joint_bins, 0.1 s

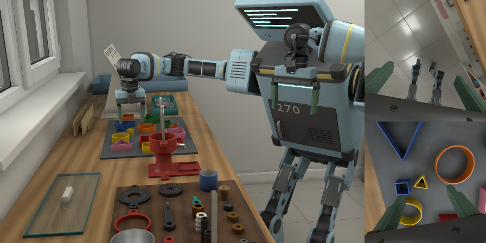R joints -43 104 80 88 93 -95 136, 484 -540 923, 0 0 -100, -82 57 0, 76. L joints 145 30 -85 109 115 -98 82, 421 99 1051, 0 0 -100, 0 -100 0, 110. Torso joints 347. Base. Camera 1476 542 1328, -74 -61 -28, -63 77 -2

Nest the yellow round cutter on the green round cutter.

126 140 126 111 132 131 121 177 128 128 128 128 128 128 128 255 128 128 128 128
